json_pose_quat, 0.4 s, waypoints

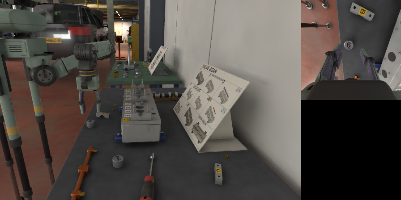R 497 -211 88, 1 0 -100, 100 0 1, 52. Base. Camera 681 -1053 418, 9 94 -33, 100 -9 2
{"arm": {"position": [0.497, -0.211, 0.088], "rotation": [0.003, 0.707, 0.707, 0.004], "gripper": 0.052}, "base": [0.000, 0.000, 0.000]}

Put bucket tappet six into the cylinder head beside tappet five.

{"arm": {"position": [0.490, -0.212, 0.068], "rotation": [0.001, 0.707, 0.707, 0.000]}}
